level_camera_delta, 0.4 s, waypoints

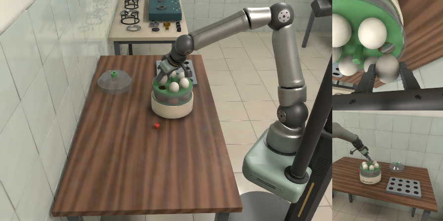R -12 681 1164, -38 85 36, -69 0 -73, 43. Base. Camera 872, 0 60 80, 100 0 0

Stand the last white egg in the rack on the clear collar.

R501534500500500500498 B500500500
